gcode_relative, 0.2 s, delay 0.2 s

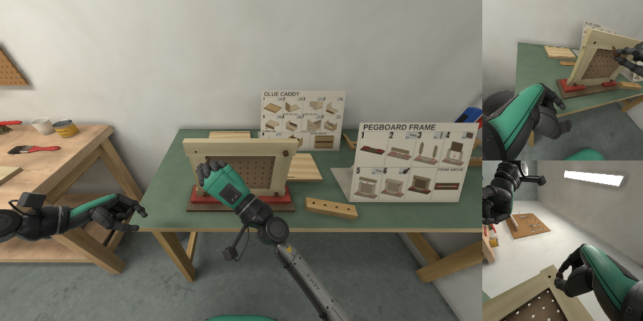R 422 93 247, 87 45 -19, -13 59 80, 4, tips 15 33 124, 16 59 125, 7 45 62, -10 43 56, -22 42 51. L 336 276 140, -10 -75 -66, -99 6 9, 13, tips 15 -27 124, 15 -67 126, 7 -43 74, -10 -40 66, -22 -39 60. Base. Head 0 39. Camera 103 0 558, 75 0 -66, 0 -100 0

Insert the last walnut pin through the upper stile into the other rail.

T1 G91 G1 X5.9 Y14.6 Z1.4 A5.1 B5.2 C3.5 S0.0
T1 M100 (thumb) -1.2 0.1 0.0
